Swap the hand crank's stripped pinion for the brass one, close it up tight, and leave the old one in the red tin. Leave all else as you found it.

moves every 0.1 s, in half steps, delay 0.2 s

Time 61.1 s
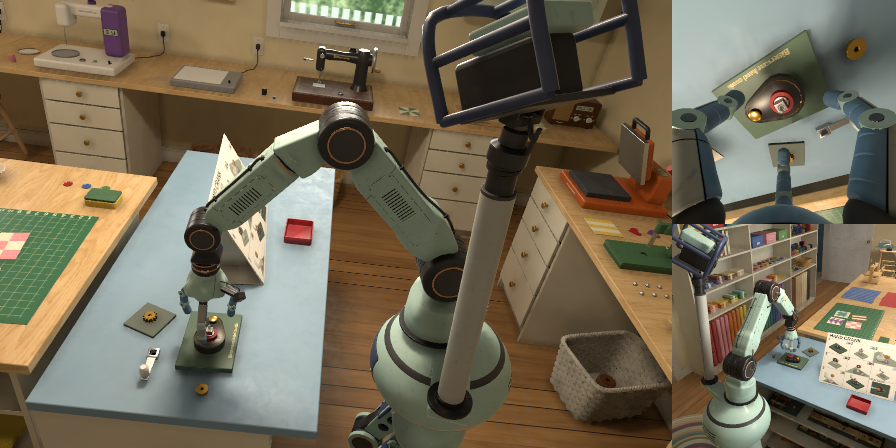C534 R453717464500600500414500450098t500443646i549528646m450528646e517595467

hold
hold
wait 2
R500510500t500506500i495497500m505497500
R500520500
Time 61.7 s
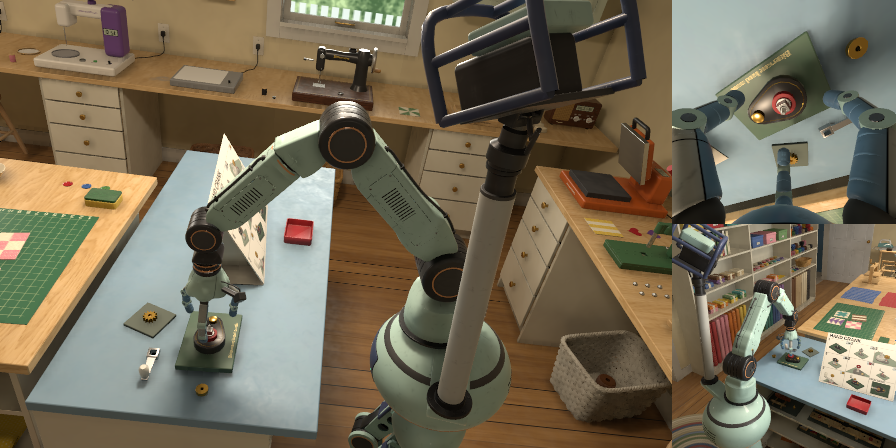C534 R453717464500600501413501450098t500443646i549528646m450528646e517596467

R500534500498498501500i495497500m505498500
R500542500t500503500i495497500m505498500
R501548502t500504500i495498500m505498500
R501546502t500504500i495498500m505497500
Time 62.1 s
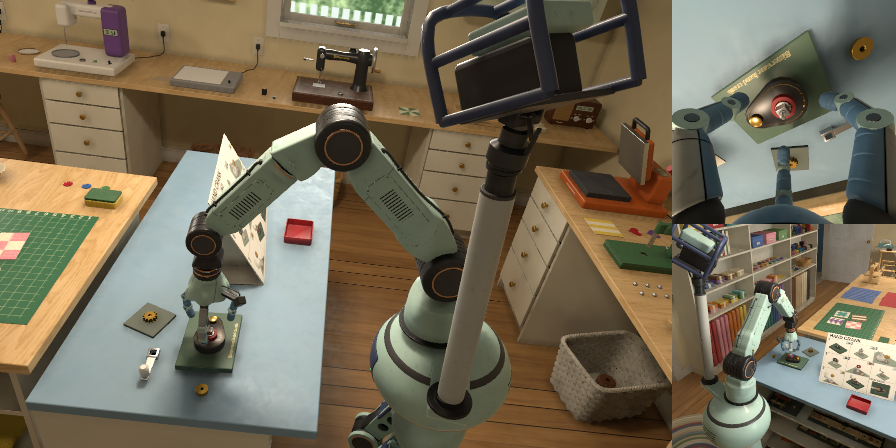C534 R453722464500600500414500449087t500449646i545525646m455526646e513599467

R500534500t500505500i495498500m504497500
R500522500t500505500i496497500m504497500
R500512500t500505500i496497500m504497500
R500506500t500499500i500500501m500500501
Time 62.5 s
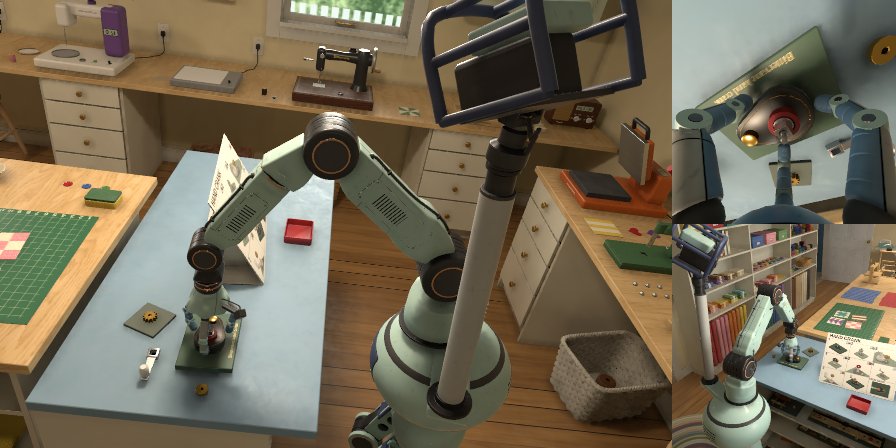C534 R453730464500600500414500449075t500454647i539523646m460523646e510603467

Rt500505499i494496499m506497499
Rt500510498i487493497m513493497
Rt500515497i482490495m518489495
Ri483490496m517490496
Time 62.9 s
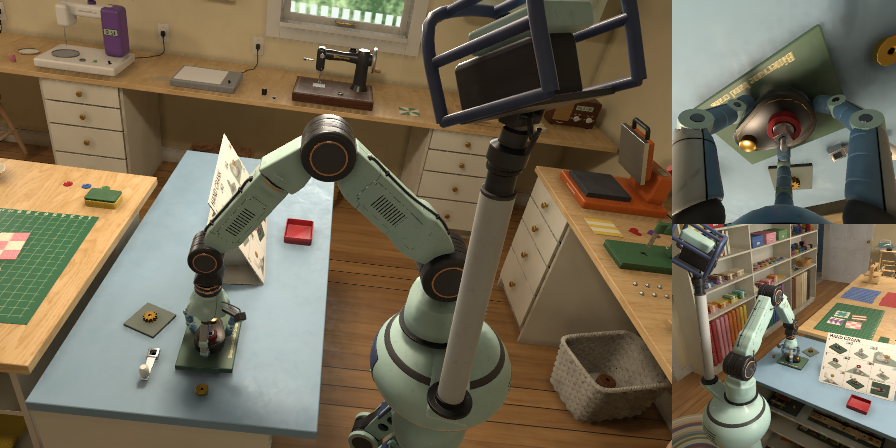C534 R453732464500600500414500449072t500455646i537522646m462522646e509603467

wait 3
R500496500
R500490500
R500482500
R500474500
R500462500
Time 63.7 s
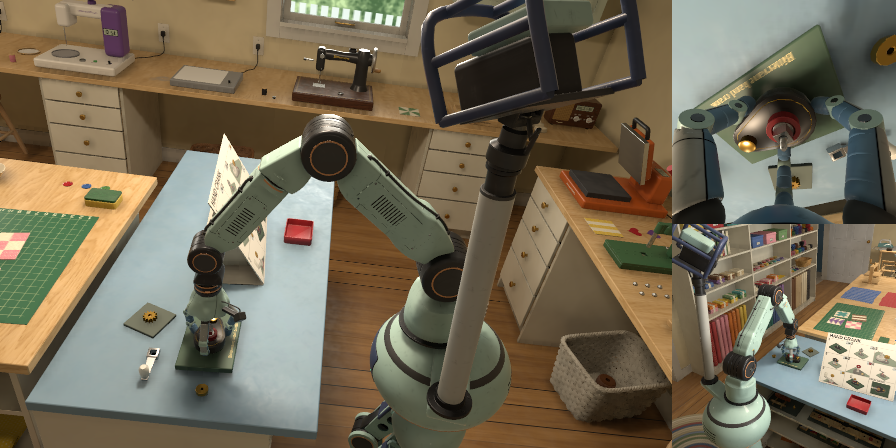C534 R453730464500600500414500449070t500456646i537521646m463522646e510602467

R504448499
R523430500
R548424500
R580448500m516489496
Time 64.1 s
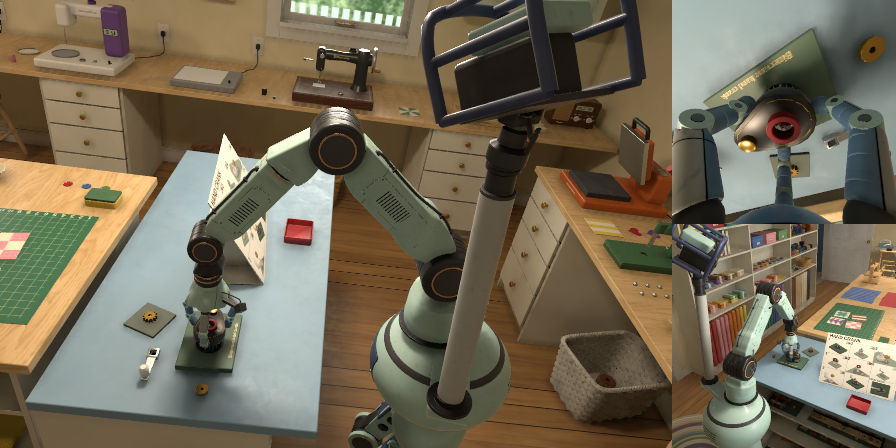C534 R454721464500600500414500449070t500456646i537521646m463522646e517595467

R605482500
R617502501
R614514501
R595546501
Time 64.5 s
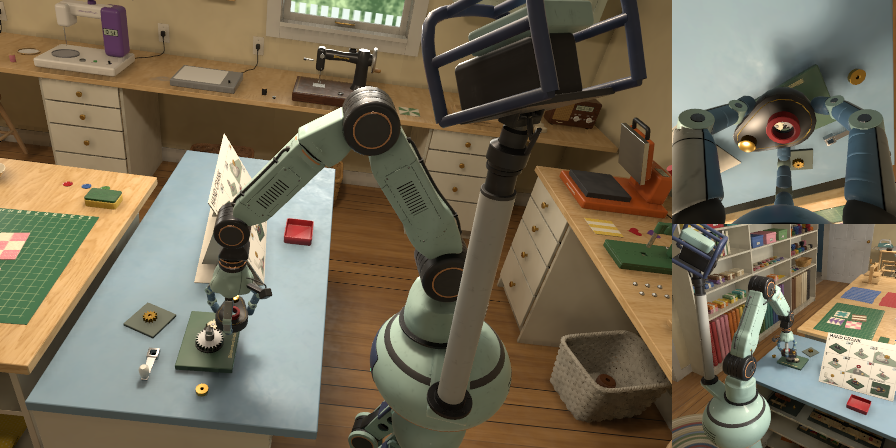C534 R472713464499600500414499450070t500456646i536521646m463521646e532584467

R568576502
R537588501
R511580501
R500556500
